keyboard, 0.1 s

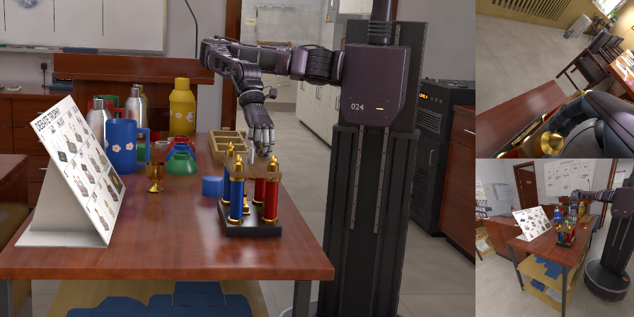R 77 316 1404, -1 100 1, 38 2 -92, 16, tips 10 23 104, 20 53 105, 5 51 104, -8 33 49, -17 33 44. Base. Camera 1245, 1 23 97, 100 -5 0

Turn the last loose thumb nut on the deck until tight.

> e10 x15
